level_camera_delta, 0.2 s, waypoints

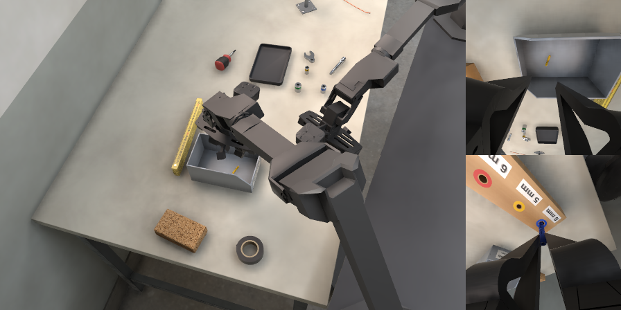R 114 868 518, -28 92 -26, 69 0 -72, 7. L -75 834 547, 8 99 14, -84 -1 54, 34. Camera 938, -8 84 54, 100 10 0

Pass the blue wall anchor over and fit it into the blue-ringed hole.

R500501500500500500495 L500500500
